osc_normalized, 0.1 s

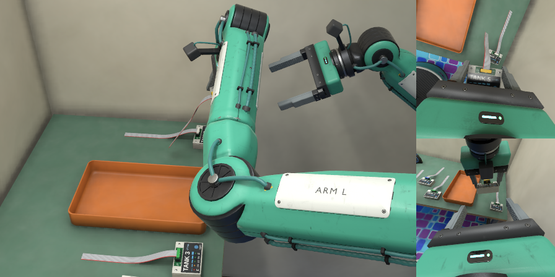R 645 47 233, 60 67 -44, 80 -51 31, 94. L 740 149 189, 33 7 -94, 80 -55 24, 74. Camera 83 722 788, 59 -50 -63, -64 -77 1

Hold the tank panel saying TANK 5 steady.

[-0.001, -0.003, 0.001, 0.000, 0.000, 0.000, -0.71, -0.060, -0.050, 0.012, -0.055, -0.002, 0.007, -0.16]
